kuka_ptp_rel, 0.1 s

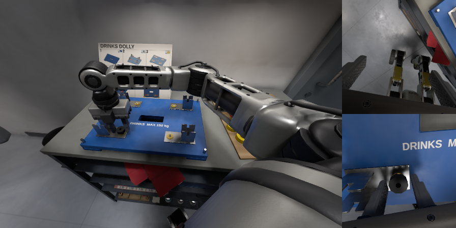R joints 83 20 -80 91 83 -98 100, 453 -47 923, 0 0 -100, -51 -86 0, 41. L joints 120 48 -89 111 118 -104 67, 359 179 1108, 0 0 -100, 0 -100 0, 110. Torso joints 375. Base. Head -34 42. Camera 109 -47 1255, 62 -42 -67, -56 -83 0

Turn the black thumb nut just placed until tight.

R: PTP_REL {A1 0.10, A2 0.03, A3 -0.11, A4 0.09, A5 0.07, A6 0.03, A7 -11.85}
